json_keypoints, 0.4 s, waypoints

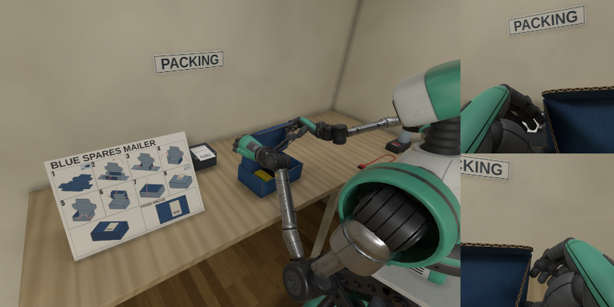R 578 -138 984, 65 38 -66, 75 -41 52, 31, tips 13 19 126, 21 65 126, 4 65 125, -12 66 122, -28 67 109. L 589 92 982, 63 -42 -66, -78 -34 -52, 31, tips 13 -19 126, 21 -65 126, 4 -65 125, -13 -65 122, -28 -67 109. Base. Camera -2 669 1456, 66 -55 -52, -63 -78 3
{"right": {"points": [500.0, -182.5, 1063.1, 559.0, -127.1, 970.9, 597.7, -147.9, 997.5], "thumb": [12.7, 18.8, 125.5], "index": [20.8, 65.4, 125.6], "middle": [4.1, 64.8, 125.1], "ring": [-12.3, 65.6, 121.6], "little": [-27.6, 67.2, 109.2]}, "left": {"points": [513.7, 143.0, 1060.7, 568.9, 83.6, 968.7, 608.6, 100.9, 995.3], "thumb": [12.7, -18.9, 125.7], "index": [20.8, -65.0, 125.7], "middle": [4.1, -64.6, 125.1], "ring": [-12.8, -65.2, 121.8], "little": [-27.6, -67.3, 109.2]}, "base": [0.0, 0.0, 0.000]}

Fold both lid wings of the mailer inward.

{"right": {"points": [497.8, -178.0, 1062.9, 560.0, -124.4, 972.2, 595.2, -144.8, 996.8], "thumb": [18.1, 23.4, 124.7], "index": [20.9, 64.6, 125.4], "middle": [4.1, 65.0, 125.2], "ring": [-12.4, 65.8, 121.7], "little": [-27.4, 67.7, 109.3]}, "left": {"points": [511.1, 139.9, 1060.7, 569.9, 82.4, 970.2, 606.0, 99.4, 995.0], "thumb": [17.2, -24.2, 125.5], "index": [20.8, -64.9, 125.7], "middle": [4.2, -64.4, 125.2], "little": [-27.5, -67.2, 109.2]}, "base": [0.0, 0.1, 0.000]}
